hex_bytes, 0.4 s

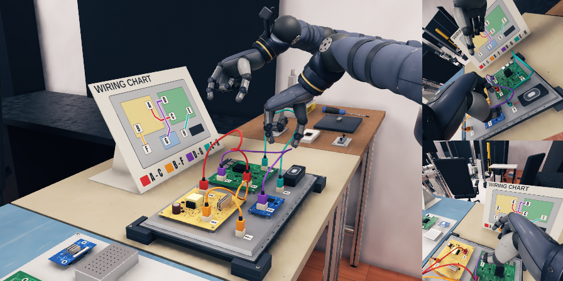R 32 181 913, -28 79 -55, -88 2 47, 40, tips 15 9 124, 15 84 126, 7 44 74, -10 40 66, -22 39 59. L 159 262 817, 0 100 0, 87 0 -49, 23, tips 15 -21 124, 15 -73 125, 6 -43 74, -9 -40 66, -21 -39 60. Camera 425, 0 31 95, 100 0 0

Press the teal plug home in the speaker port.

8008008008008008009558008008008008008008008008008008008008008008007FF809AE7800800800D567FE7B28007FC83D7FD800800800800800800800800800
